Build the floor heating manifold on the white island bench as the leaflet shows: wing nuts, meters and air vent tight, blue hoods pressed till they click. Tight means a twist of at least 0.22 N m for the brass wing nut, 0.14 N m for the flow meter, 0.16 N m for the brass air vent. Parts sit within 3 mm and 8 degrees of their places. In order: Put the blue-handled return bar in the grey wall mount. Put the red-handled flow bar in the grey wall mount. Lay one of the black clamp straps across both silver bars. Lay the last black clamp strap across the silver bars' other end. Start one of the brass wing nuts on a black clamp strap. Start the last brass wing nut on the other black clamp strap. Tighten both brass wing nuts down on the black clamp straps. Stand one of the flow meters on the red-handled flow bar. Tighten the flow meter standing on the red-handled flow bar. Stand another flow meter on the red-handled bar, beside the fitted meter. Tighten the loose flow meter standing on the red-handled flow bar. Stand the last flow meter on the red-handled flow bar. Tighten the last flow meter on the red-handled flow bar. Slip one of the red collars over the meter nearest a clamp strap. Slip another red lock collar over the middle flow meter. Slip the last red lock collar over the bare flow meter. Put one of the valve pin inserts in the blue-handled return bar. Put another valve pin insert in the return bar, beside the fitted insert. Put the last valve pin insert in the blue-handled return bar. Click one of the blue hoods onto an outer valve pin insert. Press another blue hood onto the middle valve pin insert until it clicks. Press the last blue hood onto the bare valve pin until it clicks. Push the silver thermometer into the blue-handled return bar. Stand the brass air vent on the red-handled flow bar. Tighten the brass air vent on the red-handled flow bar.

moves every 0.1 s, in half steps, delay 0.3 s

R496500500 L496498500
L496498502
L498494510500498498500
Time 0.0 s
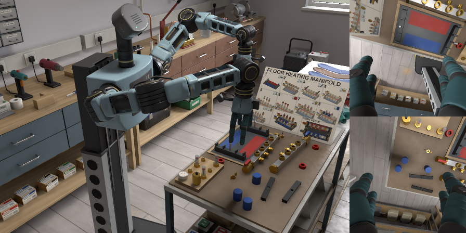C527 R552643509500600500537500593112t519434631i519566631m481566631r481434631e479600489 L574644627500600500463500407112t519566631i519434631m481434631r481566631e513583674

L501488526500492496500
L502478548498486496500
L500472570498480494500e471506535
L497468590496476494500e459512547
L491468606494472494500e452518556
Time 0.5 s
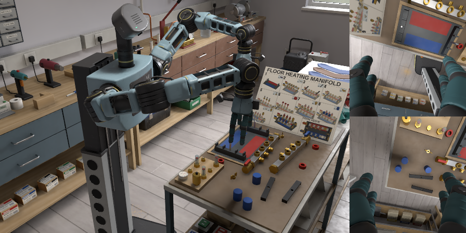C527 R552643509500600500537500593112t519434631i519566631m481566631r481434631e479600489 L574642630501600500466500406112t519566631i519434631m481434631r481566631e511584676

L486474617490470494500e448532564
L480482619486468496500
R498498498 L474496615484468499500
L469512603482470503500
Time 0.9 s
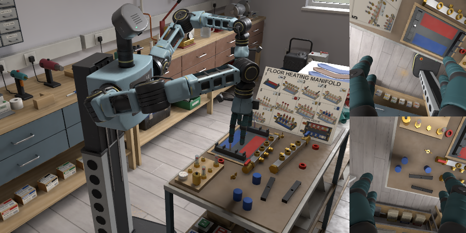C527 R552643509500600500537500593112t519434631i519566631m481566631r481434631e479600489 L574637645505600496480497402112t519566631i519434631m481434631r481566631e504587685

L469526583480476507500e468588559
L470540559478482509500e486596548
L477548527478490511500e501606538
L484552497478498511500e519606523
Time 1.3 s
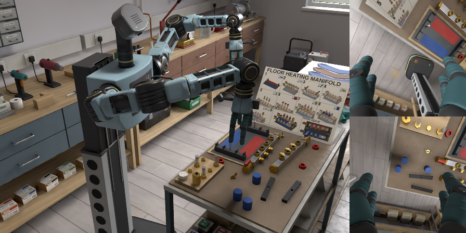C527 R552643510500600500537500593112t519434631i519566631m481566631r481434631e479600489 L570638663507599486496486401112t519566631i519434631m481434631r481566631e495598696

L493548466482508511500e538604509
R496500498 L500538440486516508500e556594494
L507524420494522506500e573582478
Re500500502 L511506408500526504500e581562465
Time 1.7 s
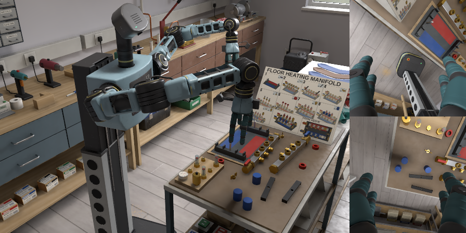C527 R552643509500600500537500593112t519434631i519566631m481566631r481434631e479600489 L567646665502596473501473404112t519566631i519434631m481434631r481566631e495614701

L515492403506530500500e587542455
Re502496504 L515478403512530496500e584518447
Re500498504 L515470407518530491500e580498443
L515466415522528491500e572484440
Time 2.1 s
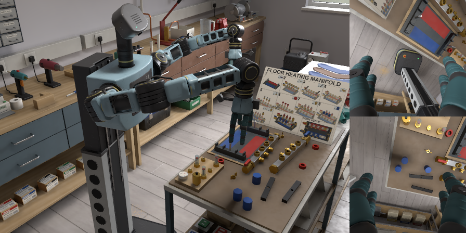C527 R552643509500600500537500593112t519434631i519566631m481566631r481434631e479600489 L569649652496596472489471405112t519566631i519434631m481434631r481566631e507625697

L516464425526526491500e566472440
L516468437528522491500e560466440
L516470449526518491500e548466446
L513474462524514491500e537466455
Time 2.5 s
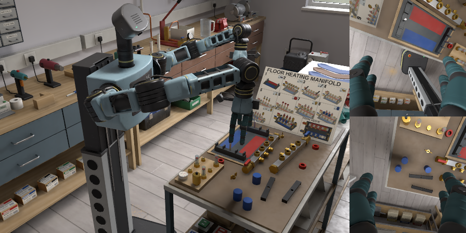C527 R552643509500600500537500593112t519434631i519566631m481566631r481434631e479599489 L572644638496598483473482405112t519566631i519434631m481434631r481566631e519624688

L509478474520510493500e525470465
L505486484
hold
hold
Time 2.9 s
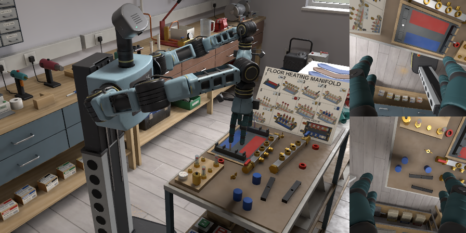C527 R552643509500600500537500593112t519434631i519566631m481566631r481434631e479599489 L575640632499600497464497407112t519566631i519434631m481434631r481566631e525618681

L498498498502500498500
hold
hold
hold
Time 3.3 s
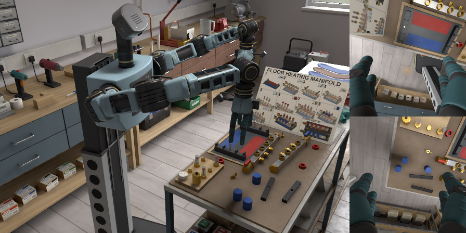C527 R552643509500600500537500593112t519434631i519566631m481566631r481434631e479599489 L576639631500600500463500407112t519566631i519434631m481434631r481566631e526617680

hold
hold
L494496498
hold
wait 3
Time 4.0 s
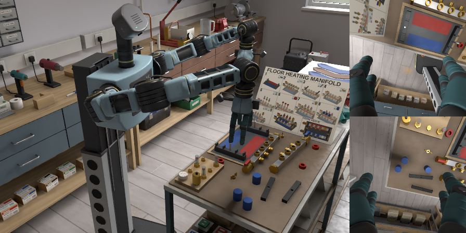C527 R552643509500600500537500593112t519434631i519566631m481566631r481434631e479599489 L576639631500600500463500407112t519566631i519434631m481434631r481566631e526617679

B501503504
B503512516
L498500502 B505525534
B506538551
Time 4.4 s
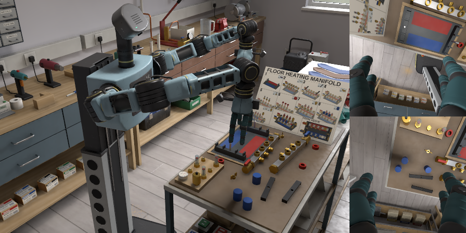C527 R552643510500600500537500593112t519434631i519566631m481566631r481434631e479599489 L575639631500600500464500407112t519566631i519434631m481434631r481566631e526617680

B507545561
B508547563
L494498502 B508542557
B506533544
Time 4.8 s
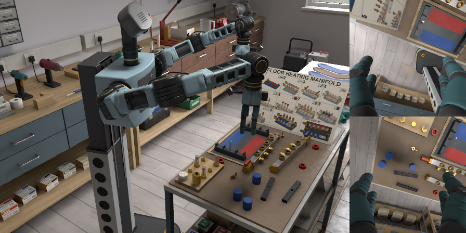C527 R569643537500600500524500597112t519434631i519566631m481566631r481434631e499599508 L576639661500600501476501403112t519566631i519434631m481434631r481566631e521617703

B503519525
B503509513
B510509518
B520517535
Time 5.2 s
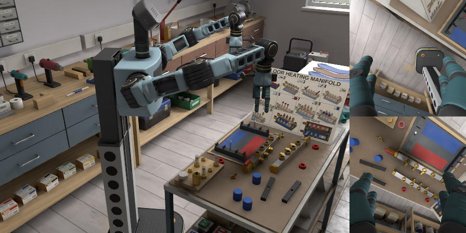C527 R582643569500600499511501599112t519434631i519566631m481566631r481434631e516599528 L573639693500600500489500401112t519566631i519434631m481434631r481566631e513617726

B528527552
B533533562
B533534563
B530530556
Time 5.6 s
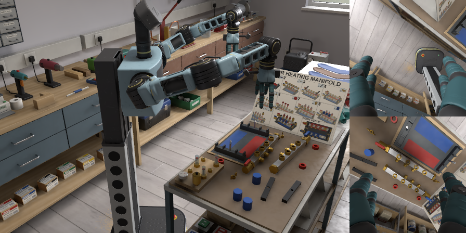C527 R592643584500600501502499600112t519434631i519566631m481566631r481434631e531599542 L572638705500600501498501400112t519566631i519434631m481434631r481566631e510617737

B522522542
B512511523
hold
hold
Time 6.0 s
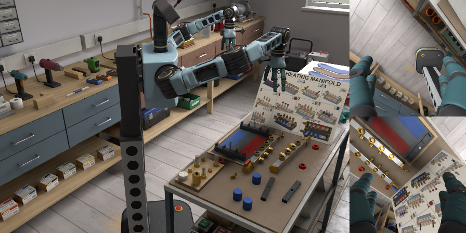C527 R609643623500600499486501599112t519434631i519566631m481566631r481434631e555599567 L570640740500600500514500401112t519566631i519434631m481434631r481566631e502617757

hold
hold
hold
hold
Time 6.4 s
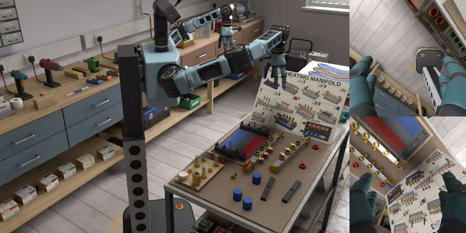C527 R609643622500600500485500599112t519434631i519566631m481566631r481434631e556599569 L568638739500600501515501401112t519566631i519434631m481434631r481566631e502617758

hold
hold
hold
hold
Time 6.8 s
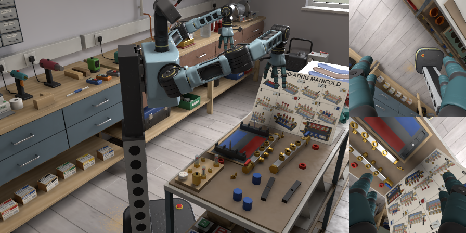C527 R610643624500600500485500599112t519434631i519566631m481566631r481434631e556599569 L569639741500600500515500401112t519566631i519434631m481434631r481566631e502617758

hold
R502508490500496500500t500507500i500493500m500493500r500507500 Lt500493500i500507500m500507500r500493500
R503518480500492500500t500512500i500488500m500488500r500512500 Lt500488500i500512500m500512500r500488500
R507530466500488500500t500512500 Lt500488500i500512500m500512500r500488500
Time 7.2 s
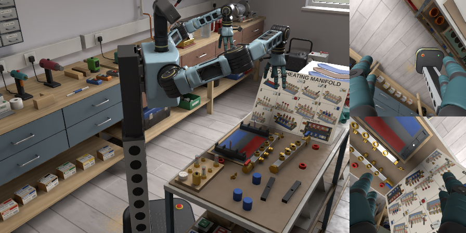C527 R610643624500600500485500599112t519434631i519566631m481566631r481434631e556599569 L569639740500600500515500401112t519566631i519434631m481434631r481566631e502617758

R511540458500484500500t500511500i500489500m500489500r500511500 Lt500489500i500511500m500511500r500489500
R514548450500482500500t500511500i500489500m500489500r500511500 Lt500489500i500511500m500511500r500489500
R514554446500478500500t500511500i500489500m500489500r500511500 Lt500489500i500511500m500511500r500489500
R516558443500478500500t500511500i500489500m500489500r500511500 Lt500489500i500511500m500511500r500489500
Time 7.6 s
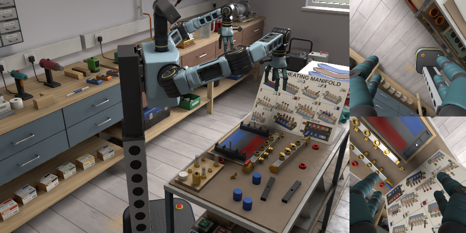C527 R611647620500600500480500598091t519447631i519554631m481554631r481446631e557601566 L569639740500600500515500401091t519553631i519446631m481446631r481554631e502617758

R516558441500476500500t500511500i500489500m500489500r500511500 Lt500489500i500511500m500511500r500489500
R516560439500476500500t500511500i500489500m500489500r500511500 Lt500489500i500511500m500511500r500489500
R516558439500476500500t500505500i500489500m500489500r500511500 Lt500489500i500511500m500511500r500489500
R516560439500476500500t500505500i500496500m500496500r500504500 Lt500495500i500511500m500511500r500489500
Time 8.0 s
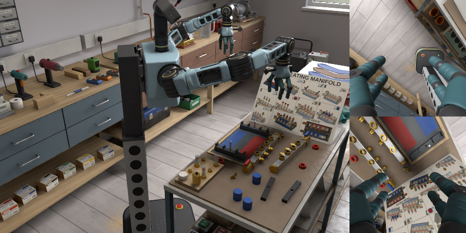C527 R614656612500600500468500595065t519461631i519542632m481542632r481458632e557605560 L569639740500600500515500401065t519540631i519458631m481458631r481542631e502617758

R518558441500476498500i500496500m500496500r500504500 Lt500495500i500505500m500505500r500495500
R516560441500476500500t500507498i500492498m500492498r500508498 Lt500498499
R516560441500476498500t500501499i500499499m500499499r500501499 Lt500492498i500508498m500508498r500492498
R516560441500476500500i500499500m500499500r500501500 Lt500499499i500502499m500502499r500498499
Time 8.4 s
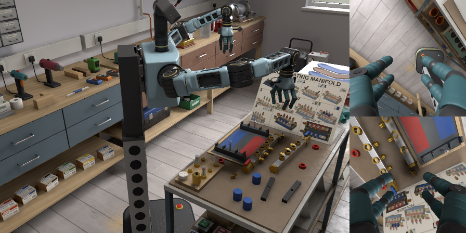C527 R617665602500600500456500590050t519468632i519533632m481533632r481467632e556610555 L569639740500600500515500401045t519530631i519470632m481470632r481530632e502617758

R516560441500476500500 Lt500500501i500501500m500501500r500499500
R516560441500476500500 Lt500503501
R518560441500476498500
R516558441500476498500t500500501
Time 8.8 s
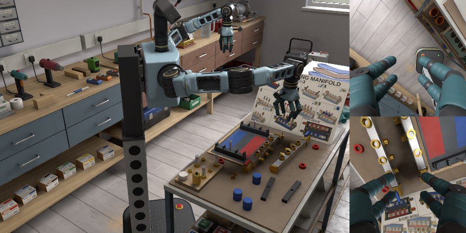C527 R620675593499600500444500583045t519469630i519531631m481531631r481469631e556615551 L569639740500600500515500401038t519527630i519473631m481473631r481527631e502617758

R516558441500478498500
R514552446500480500500
R513546454500482500500
R511538464500484500500
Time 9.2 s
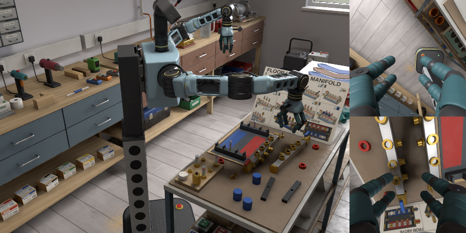C527 R623685584500600500434500575046t519469631i519531631m481531631r481469631e555619548 L569639740500600500515500401041t519528631i519472631m481472631r481528631e502617758

R507528472500488498500
R503518482
hold
hold
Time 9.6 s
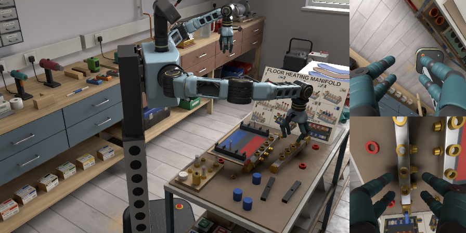C527 R625692578499600500427499568046t519469631i519531631m481531631r481469631e556623548 L569639740500600500515500401041t519528631i519472631m481472631r481528631e502617758

hold
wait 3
R496496498
hold
hold
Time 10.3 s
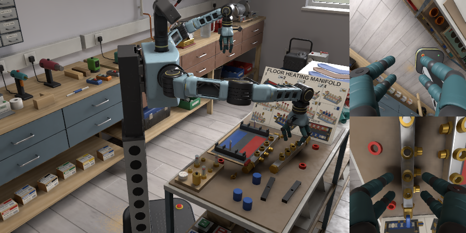C527 R626693576500600500426500568046t519469631i519531631m481531631r481469631e555624548 L569639740500600500515500401041t519528631i519472631m481472631r481528631e502617758

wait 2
R496518498
R494538496
R494558496
R496566496
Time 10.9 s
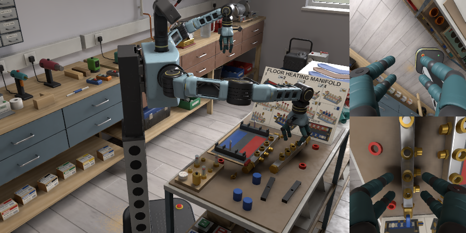C527 R625692576500600500426500568046t519469631i519531631m481531631r481469631e555624547 L569639740500600500515500401041t519528631i519472631m481472631r481528631e502617758

R498562498 L498500500
R498554498t500506500i500494500m500494500r500506500
R496536500t500512500i500488500m500488500r500512500
R496520498t500513500i500487500m500487500r500513500
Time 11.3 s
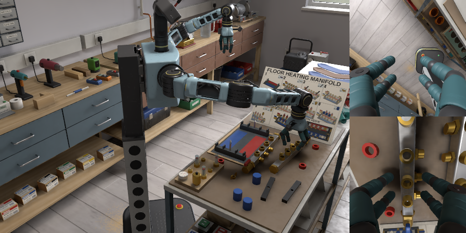C527 R625701576500600500426500567046t519469631i519531631m481531631r481469631e556628548 L569639740500600500515500401041t519528631i519472631m481472631r481528631e502617758

Rt500504499i500495499m500495499r500505499
Rt500511496i500483494m500483494r500517494
Rt500522490i500469484m500469484r500531484
R498502500t500529485i500460475m500460475r500541475
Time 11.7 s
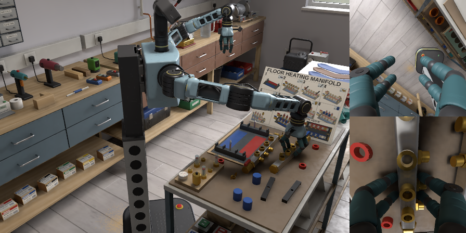C527 R625707576500600500426500568027t519479632i519522632m481522632r481478632e556630549 L569639740500600500515500401041t519528631i519472631m481472631r481528631e502617758

Ri500461476m500461476r500539476
Rt500527487
hold
hold
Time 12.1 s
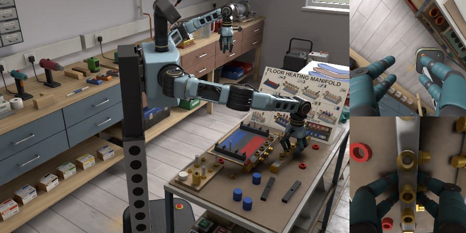C527 R625707576500600500426500567023t519480630i519520630m481520630r481480630e556630549 L569639740500600500515500401041t519528631i519472631m481472631r481528631e502617758

R484468509498498500500
R469438519e489460476 Le506500498
R441408538
R412394557500496500500
R386394574500494500500
R375406584
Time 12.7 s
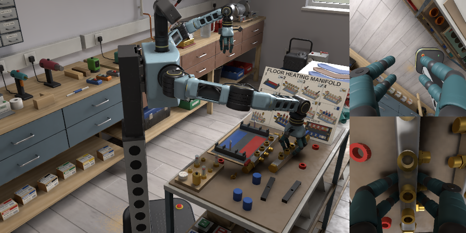C527 R623704577500600500426500567023t519480630i519520630m481520630r481480630e554626546 L570639740500600500515500401041t519528631i519472631m481472631r481528631e502617758

R369424590500494500500
R365442592500494502500
R363458592500492502500
R359472593500492502500e502480508
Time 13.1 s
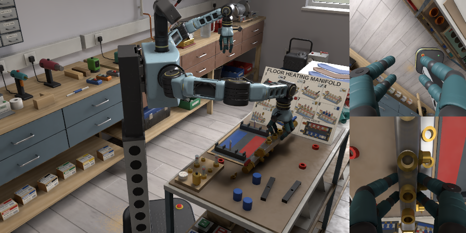C527 R606689589501600499424501565023t519481630i519520630m481520630r481480630e549618538 L569639740500600500515500401041t519528631i519472631m481472631r481528631e502617758

R361494592500492502500e513484522
R367518588e521492531
R394544569500496502500e525504535
R425558548502496502500
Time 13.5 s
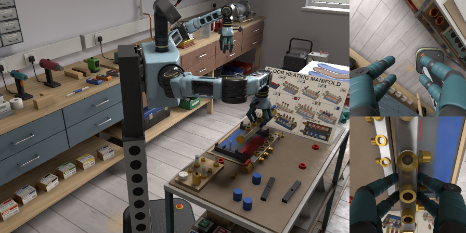C527 R585684603501600499422502562023t519481630i519520630m481520630r481480630e548615538 L569639740500600500515500401041t519528631i519472631m481472631r481528631e502617758

R459546525 L498498498
R478524511
R490506502
R494496500500500500500
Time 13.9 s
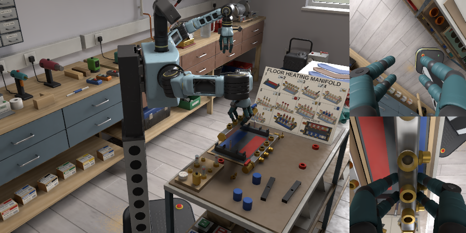C527 R570691614501600499420501560023t519481630i519520630m481520630r481480630e552617543 L569639740500600500515500401041t519528631i519472631m481472631r481528631e502617758

hold
hold
hold
R500502500
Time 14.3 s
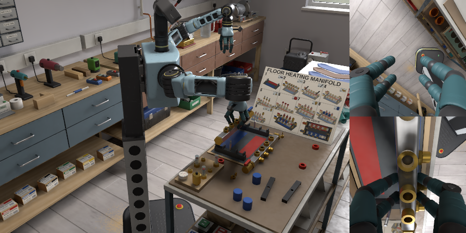C527 R568694615500600500420501560023t519481630i519520630m481520630r481480630e552617543 L569639740500600500515500401041t519528631i519472631m481472631r481528631e502617758

R500510500500500502500
R500518498
R500518498
R498512498
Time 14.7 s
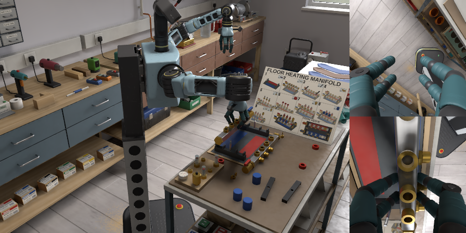C527 R568695615500600500420500560023t519481630i519520630m481520630r481480630e553618544 L569639740500600500515500401041t519528631i519472631m481472631r481528631e502617758

hold
hold
hold
R498504500
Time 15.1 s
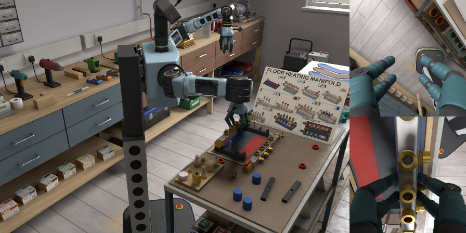C527 R569698615500600500420500560023t519481630i519520630m481520630r481480630e553619544 L569639740500600500515500401041t519528631i519472631m481472631r481528631e502617758

R498520500t500520491i500469484m500469484r500531484
R498520498t500507498i500489496m500489496r500511496
Rt500499500i500501500m500501500r500499500
Rt500497500i500503500m500503500r500497500
Rt500495500i500505500m500505500r500495500
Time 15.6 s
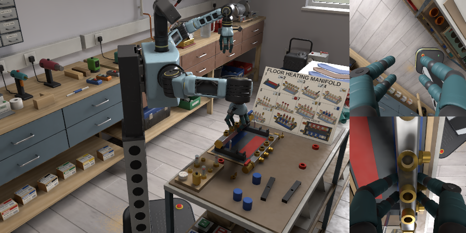C527 R569700615500600500420500560024t519480630i519520630m481520630r481480630e554620545 L569639740500600500515500401041t519528631i519472631m481472631r481528631e502617758

Rt500494500i500506500m500506500r500494500
hold
Rt500497501
Rr500498501
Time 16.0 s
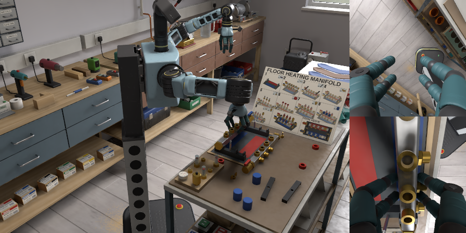C527 R568701615500600500420500560032t519476630i519524630m481524630r481476630e554621545 L569639740500600500515500401041t519528631i519472631m481472631r481528631e502617758

hold
hold
R500466498t500497500i500503501m500503501r500497500
R504432490
R523412457
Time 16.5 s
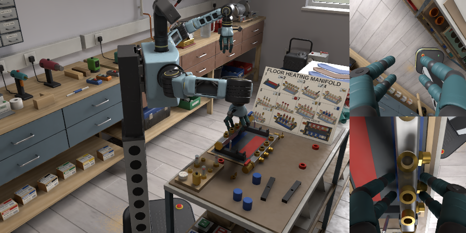C527 R568701615500600499420500560040t519472631i519528631m481528631r481472631e554621545 L569639740500600500515500401041t519528631i519472631m481472631r481528631e502617758

R542416421i500502500m500502500
R560446386e442488424
R572476366e438502424
R577506355e440512432
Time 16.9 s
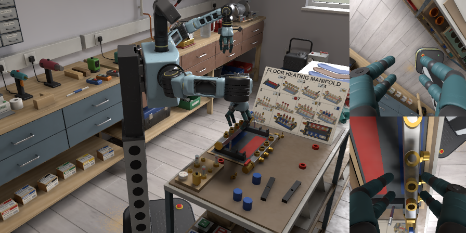C527 R571690610500600500420500560045t519469631i519530631m481530631r481469631e550617539 L569639740500600500515500401041t519528631i519472631m481472631r481528631e502617758

R577524355500500500500e448520446
R566532372
R553532396
R534522431
